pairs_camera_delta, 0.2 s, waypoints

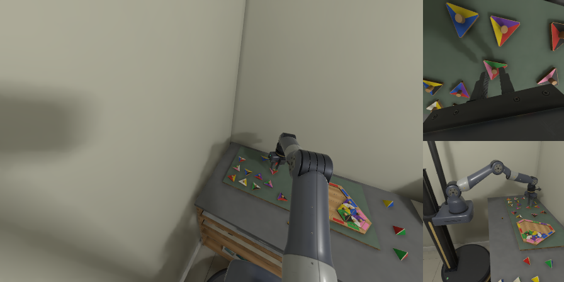R 393 165 898, 0 76 65, 100 -2 3, 24. Base. Camera 768, 0 -75 -66

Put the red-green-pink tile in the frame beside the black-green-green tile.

position x=+1 y=+13 z=+10 grip=-6 | base forward=+0 left=+0 turn_left=+0.0
